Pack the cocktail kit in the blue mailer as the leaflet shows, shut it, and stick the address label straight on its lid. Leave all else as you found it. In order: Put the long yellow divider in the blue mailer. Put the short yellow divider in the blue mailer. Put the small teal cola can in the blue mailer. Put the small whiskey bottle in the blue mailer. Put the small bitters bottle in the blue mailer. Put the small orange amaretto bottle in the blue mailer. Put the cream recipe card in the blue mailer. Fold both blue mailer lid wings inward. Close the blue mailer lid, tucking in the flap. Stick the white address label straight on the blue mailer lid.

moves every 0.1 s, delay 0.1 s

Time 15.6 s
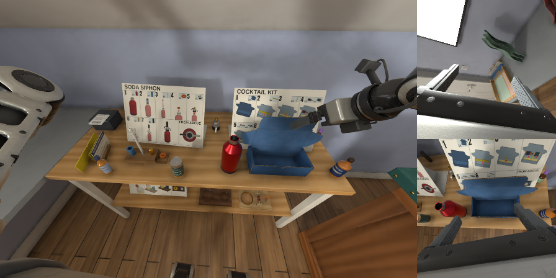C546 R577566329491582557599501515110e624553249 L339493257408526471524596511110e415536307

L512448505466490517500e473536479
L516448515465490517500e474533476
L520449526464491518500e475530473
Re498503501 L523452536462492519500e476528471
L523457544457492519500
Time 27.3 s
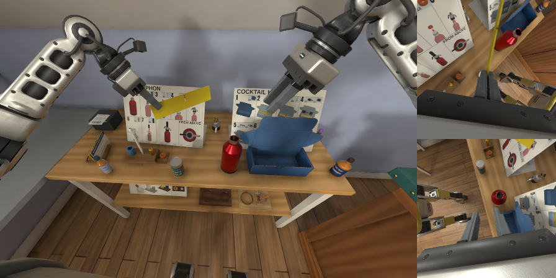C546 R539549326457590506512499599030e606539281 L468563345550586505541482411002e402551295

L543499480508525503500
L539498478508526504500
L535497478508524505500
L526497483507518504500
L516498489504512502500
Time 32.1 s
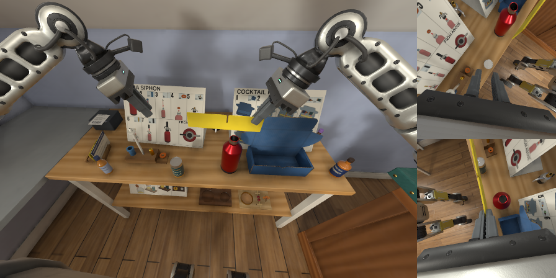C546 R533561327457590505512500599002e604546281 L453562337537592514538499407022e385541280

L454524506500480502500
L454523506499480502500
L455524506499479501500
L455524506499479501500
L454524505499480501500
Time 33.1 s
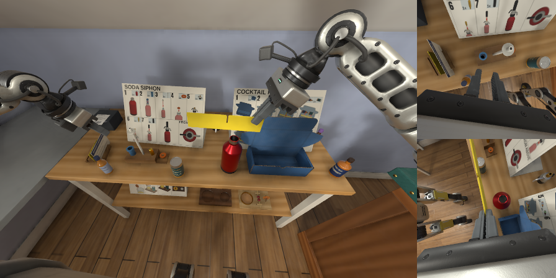C546 R533561327457590505512500599002e604546281 L400591344513594532594499465022e374534257

L454523504499480501500
L454524504499480501500
L454524504499480501500
L456523504499480500500
L460521504499482500500
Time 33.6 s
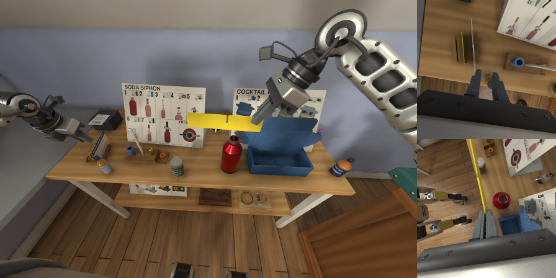C546 R533561327457590505512500599002e604546281 L377602346500595532600500499022e375537258

L470516503499486501500
L481510501499491501500
L491504500
L498501500500499500500
hold
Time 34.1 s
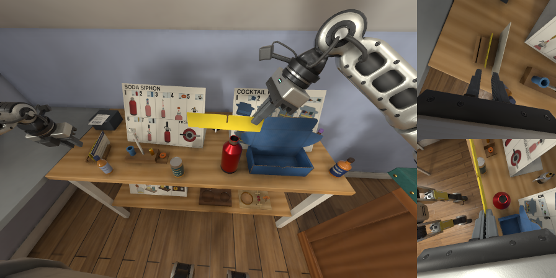C546 R533561327457590505512500599002e604546281 L365609347494595530598500518022e376540261

hold
L500505502
L499512505
L498524508
L498532510
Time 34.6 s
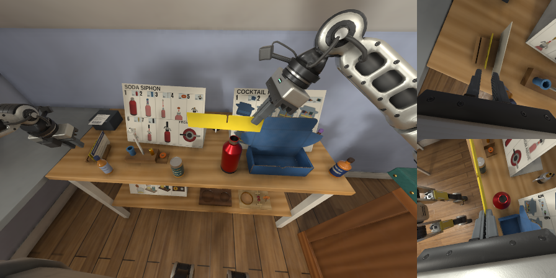C546 R533561327457590505512500599002e604546281 L364612349494595530598500518022e377544264

L498533510
L498529509
L499523508
L499518506
L499512504
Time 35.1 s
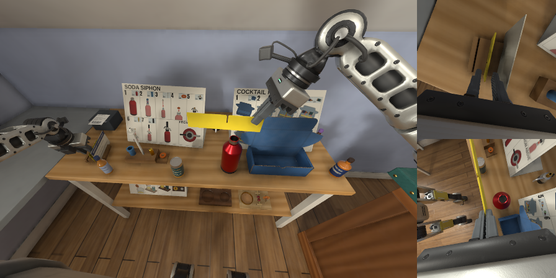C546 R533561327457590505512500599002e604546281 L364628354495595530598500518022e383553271

L500507502
L500503501
hold
hold
L500500500500500500478
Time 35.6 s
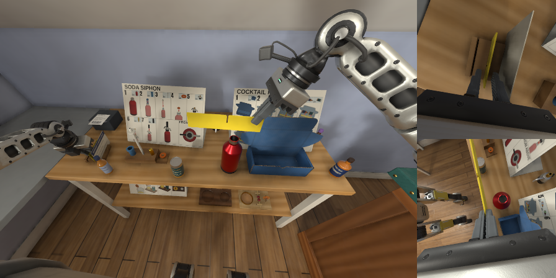C546 R533561327457590505512500599002e604546281 L363631354494595530598500518022e384554272

hold
hold
hold
hold
hold
L500493501
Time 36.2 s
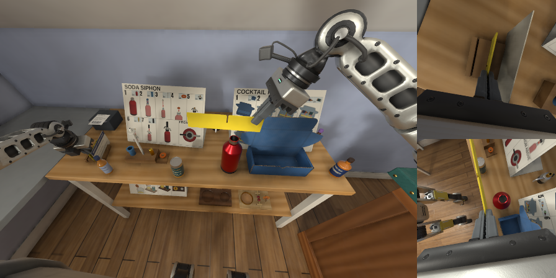C546 R533561327457590505512500599002e604546281 L363631354494595530598500518002e384554272

L499483501
L499470500
L500460500
L504455500500501500500
L509455499500502500500
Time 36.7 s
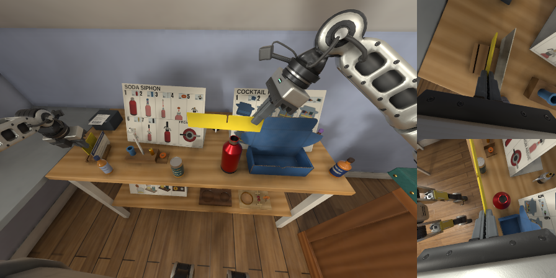C546 R533561327457590505512500599002e604546281 L364614355494595530598500517002e380547269

L520461498501504500500
L531469497501506500500
L541475496500507499500
L546478495500508499500
L548479494501509500500
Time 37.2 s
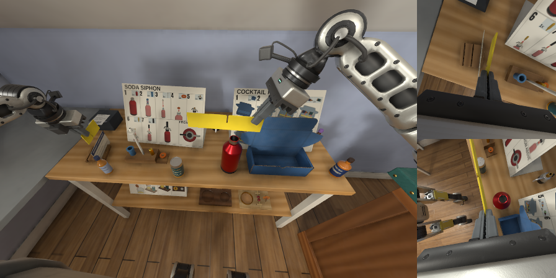C546 R533561327457590505512501599002e604546281 L382597353498595532600500506002e377540263

L548479495501509500500
L548479495501509499500
L548479495501509499500e502497507
L548479495501509499500
L549480495501509499500
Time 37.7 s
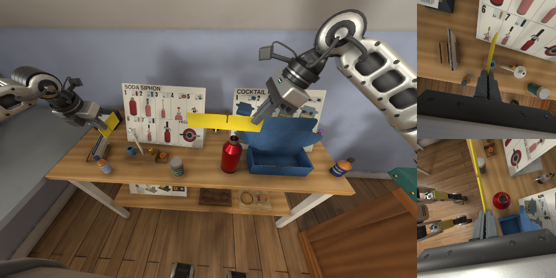C546 R533561327457590505512500599002e604546281 L411584349504594535599500487002e377538265

L548480495501509499500
L548479495501509500500
L548479495501509500500
L548479495500509500500
L547480494500509500500
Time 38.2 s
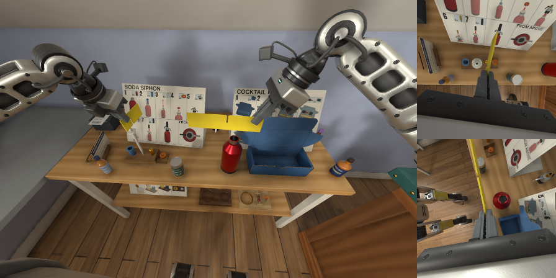C546 R533561327457590505512500599002e604546281 L435573346510593535596500472002e383542276

L544481495501508499500
L532486496501506499500
L520491498500504500500
L510496499500502500500
hold
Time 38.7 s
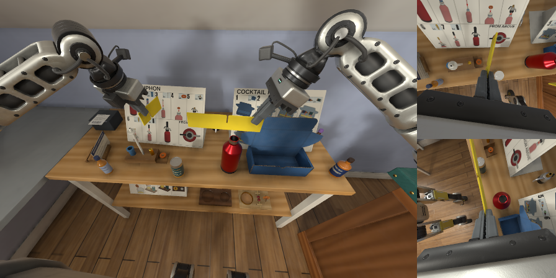C546 R533561327457590505512500599002e604546281 L451566344513593535593501463002e390543286

hold
hold
B498500497
B491500486
B480500472
R501499498 L501499499 B470501458
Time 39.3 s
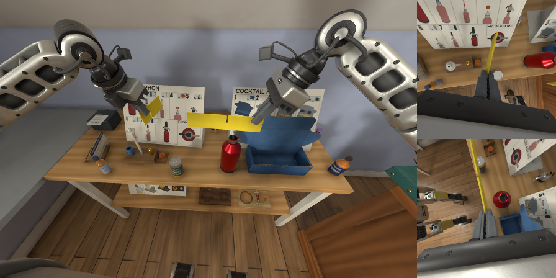C546 R533561326457590504512501599002e605545280 L451567344514593535593500463002e390543285

B462502446
R501500499 L501499499 B457503437
B453503432
L501499500 B451503430
B451503430
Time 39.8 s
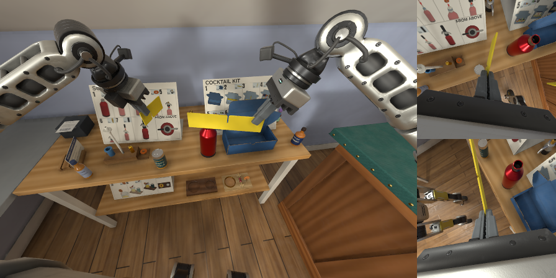C546 R534561326456590505512500599002e606546275 L451566344514593535593500463002e391543286

B455503434
L499501500 B460502442
R499500501500500500500 B467502452
B475501464
L499500501 B485501477
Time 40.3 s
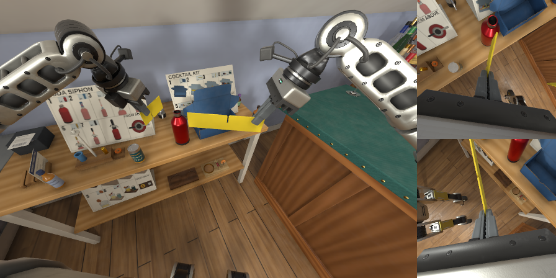C546 R534561327456590505512500599002e605546281 L451566345513593535593501463002e390543286

L499501501
R499501502 L498501501 B508500499
B522499501
B535500500
B546500500
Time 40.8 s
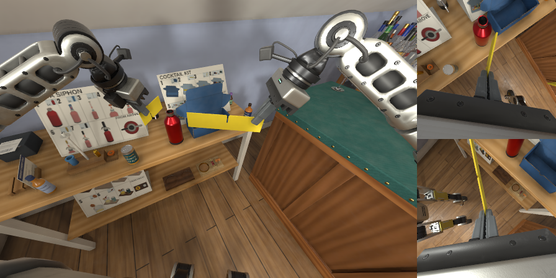C546 R533561327456590505512500599002e604546281 L451566345514593535593500463002e389543286

B554500500
B558500500
B559500500
B557500500
B551500500
